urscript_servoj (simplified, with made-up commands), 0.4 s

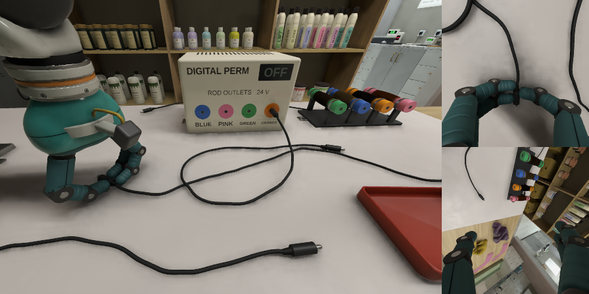R joints 1 125 22 132 -104 58 -139, 452 -339 280, 70 -15 -70, 67 49 56, 126, tips 0 -75 146, 12 74 147, -12 74 147. L joints 57 63 -58 131 69 -96 62, 330 216 0, 2 9 -100, -97 26 0, 5, tips 0 14 130, 12 -7 131, -12 -9 131. Torso joints 475. Base. Head 11 35. Camera 194 16 194, 80 15 -58, 19 -98 0
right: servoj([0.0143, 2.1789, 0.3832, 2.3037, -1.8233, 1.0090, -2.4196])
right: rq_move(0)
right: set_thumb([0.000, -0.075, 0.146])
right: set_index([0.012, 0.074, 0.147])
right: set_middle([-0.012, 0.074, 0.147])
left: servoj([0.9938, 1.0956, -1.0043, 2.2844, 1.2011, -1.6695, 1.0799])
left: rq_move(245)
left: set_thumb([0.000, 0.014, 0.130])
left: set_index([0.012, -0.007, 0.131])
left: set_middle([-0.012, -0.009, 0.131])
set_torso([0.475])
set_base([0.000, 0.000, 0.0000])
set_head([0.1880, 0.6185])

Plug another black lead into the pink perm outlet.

right: servoj([0.0154, 2.1782, 0.3833, 2.3039, -1.8231, 1.0101, -2.4201])
left: servoj([1.0183, 1.1115, -0.9729, 2.3066, 1.2451, -1.6839, 1.0857])
left: rq_move(255)
left: set_thumb([0.000, -0.002, 0.119])
left: set_index([0.012, 0.005, 0.123])
left: set_middle([-0.012, 0.004, 0.123])
